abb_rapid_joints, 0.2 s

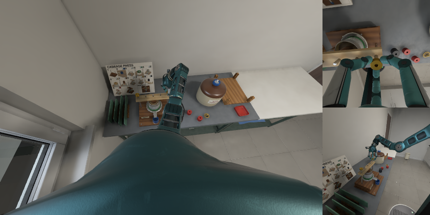R joints 20 43 63 38 -93 112, 608 -122 252, -1 0 -100, -58 -81 1, 24, tips 0 -19 152, 17 10 151, -20 11 152. Torso joints 835. Base. Camera 96 -8 913, 49 -6 -87, -11 -99 0
MoveAbsJ [20.1,43.2,62.9,38.1,-93.2,112.2], vmax, fine, tool0;
g_MoveTo 24.5;
Set_thumb [0.0,-19.3,151.5];
Set_index [16.8,9.7,150.8];
Set_middle [-19.9,11.5,151.8];
Set_torso [834.9];
Set_base [0.0,0.0,0.0];

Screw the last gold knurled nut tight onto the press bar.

MoveAbsJ [17.8,36.6,75.8,26.0,-82.1,140.0], vmax, fine, tool0;
g_MoveTo 9.2;
Set_thumb [0.0,-5.3,145.5];
Set_index [1.8,0.7,142.8];
Set_middle [-0.9,0.5,142.7];
Set_base [0.1,0.0,0.0];
